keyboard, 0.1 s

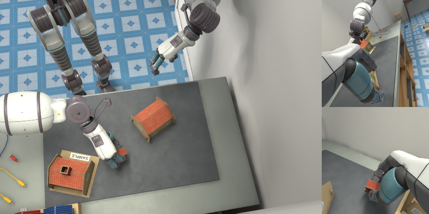R -120 1194 271, 35 93 -2, 28 -13 -95, 23, tips 22 34 153, 30 78 154, 5 77 155. L 48 1111 619, -16 98 -11, 77 20 61, 69, tips 21 -13 153, 29 -103 154, 6 -103 154. Base. Camera 2147, 3 93 36, 100 -3 0

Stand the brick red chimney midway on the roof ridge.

R> d5 r11 w6 k4 q4 j2 x15
